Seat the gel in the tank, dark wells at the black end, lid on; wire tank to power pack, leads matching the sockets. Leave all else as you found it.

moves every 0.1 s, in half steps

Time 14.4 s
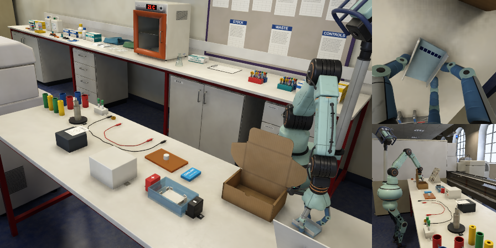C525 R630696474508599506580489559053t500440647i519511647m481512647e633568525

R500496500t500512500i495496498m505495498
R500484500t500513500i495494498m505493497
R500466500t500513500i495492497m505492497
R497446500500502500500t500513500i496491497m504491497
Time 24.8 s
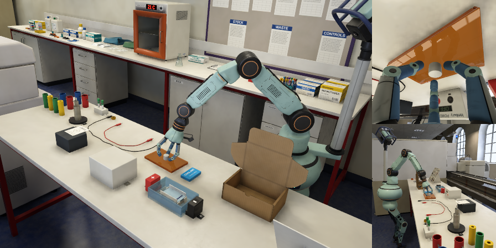C525 R488694577467594491479484404044t500469646i525515646m474515647e573576579

Rt500504500
Rt500504500i496498500m504497500
Rt500504500i496498500m505497500
hold
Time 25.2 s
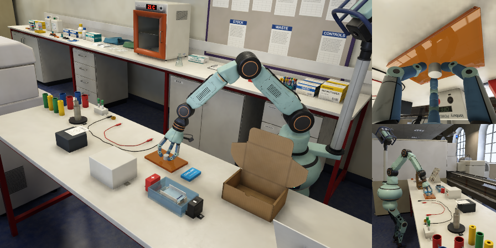C525 R488694577467594491479484404032t500475646i521512646m479512647e573577579

Rt500503501i497498501m505497500
Rt500503501i497498501m505497500
Rt500503501i501500500m505497500
Rt500504501m501500500
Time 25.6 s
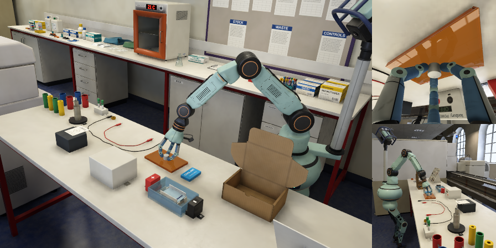C525 R488694577467594491479483404026t500479646i519511647m482510648e573577579

Rt500505500
Rt500506497i489493495m512493494
Rt500512493i478487489m522487487
Rt500518489i472483482m529483480
